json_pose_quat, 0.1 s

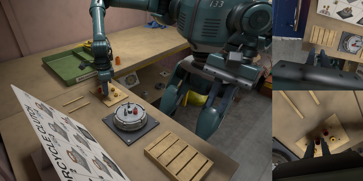R 449 -215 34, 1 -1 -100, -41 -91 0, 21. L 405 257 219, 26 0 -97, 1 -100 0, 18. Base. Camera 784 379 515, -54 -61 -58, -74 67 -1
{"right": {"position": [0.449, -0.215, 0.034], "rotation": [0.003, 0.978, -0.207, 0.004], "gripper": 0.021}, "left": {"position": [0.405, 0.257, 0.219], "rotation": [0.002, 0.992, 0.003, 0.130], "gripper": 0.018}, "base": [0.000, 0.000, 0.000]}

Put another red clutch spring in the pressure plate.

{"right": {"position": [0.449, -0.215, 0.035], "gripper": 0.009}}
